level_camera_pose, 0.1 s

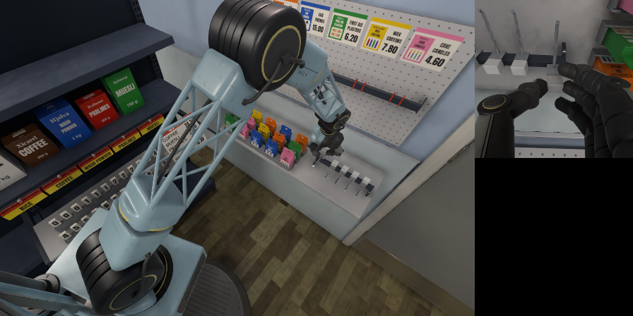R 354 740 625, 23 94 25, -74 0 67, 20, tips 0 -21 175, 30 14 176, 0 22 179, -30 13 176. Base. Camera 835, -3 78 62, 100 4 0
R588685406523594525426500567020t500500500i500500500m500500500r500500500 B500500500

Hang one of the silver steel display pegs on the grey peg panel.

R586673409523594525426500567005t500502500i500502501m500490497r500501501
